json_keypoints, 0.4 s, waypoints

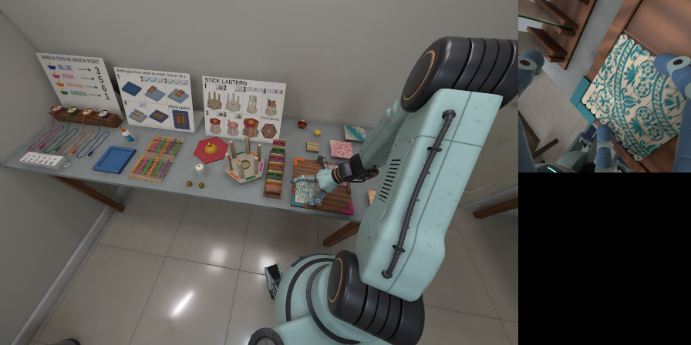R 335 -91 48, 23 54 -81, -32 -74 -59, 118, tips 0 -73 146, 56 30 148, -56 30 149. Base. Camera 40 193 725, 53 -13 -84, -24 -97 0
{"arm": {"points": [307.2, -156.4, 145.1, 357.5, -40.3, 89.1, 313.0, -141.8, 7.7], "thumb": [0.0, -73.3, 146.5], "index": [55.8, 30.4, 148.4], "middle": [-55.7, 30.4, 148.7]}, "base": [0.0, 0.0, 0.000]}

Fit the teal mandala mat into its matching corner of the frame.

{"arm": {"points": [307.2, -156.3, 145.2, 359.8, -35.0, 93.4, 310.7, -146.9, 3.6], "index": [67.9, 36.0, 145.8], "middle": [-62.9, 33.3, 148.1]}, "base": [0.0, 0.1, 0.000]}
